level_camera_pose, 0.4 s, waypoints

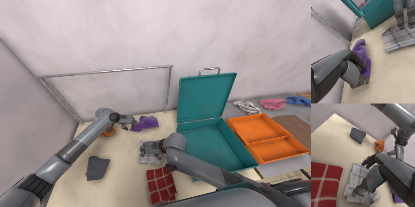R -23 621 203, -3 100 1, -97 -3 26, 81, tips 17 -1 125, 28 97 125, 6 98 125, -17 96 121. L -179 637 394, 2 100 2, -90 2 -43, 27, tips 16 -25 123, 26 -69 124, 6 -69 124, -15 -69 121. Base. Head -10 45. Camera 682, 0 71 71, 100 0 0
R494655301497600501403497526081t500500500i500500500m500500500r500500500 L455659348502600502410502457027t500500500i500500500m500500500r500500500 B500500500 E500500

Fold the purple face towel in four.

R502650308500600500411500546070t500505499i500494500m500492500r500494500 L454663348504600502408504462027r500501500
